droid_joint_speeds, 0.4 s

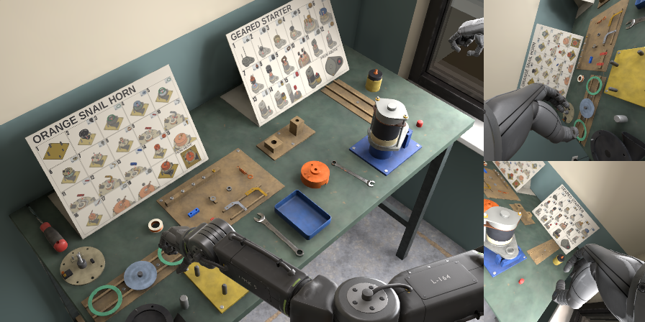R joints 123 76 -120 102 91 -53 12, 533 -369 273, 0 0 -100, 97 26 0, 9, tips 15 24 91, 15 55 92, 6 36 62, -9 33 55, -19 34 49. L joints 110 75 -124 71 98 -35 -34, 566 585 199, 13 38 -92, -94 34 0, 36, tips 13 -15 105, 20 -64 105, 6 -64 106, -8 -34 55, -18 -32 50. Torso joints 765. Base. Camera 23 863 1164, 51 -43 -74, -66 -75 -1

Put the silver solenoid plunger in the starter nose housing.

[0.00, 0.00, 0.00, 0.00, 0.00, 0.00, 0.00, 0.89, 0.000, 0.000, 0.000, 0.000, 0.000, 0.000, 0.000, 0.000, 0.000, 0.000, 0.000, 0.000, 0.000, 0.000, 0.000, -0.77, -0.21, 0.17, -0.31, 0.45, 0.53, -0.33, 0.56, 0.000, 0.000, 0.000, 0.000, 0.000, 0.000, 0.000, 0.000, 0.000, 0.000, 0.000, 0.000, 0.000, 0.000, 0.000, 0.000, 0.000, 0.000, 0.000]
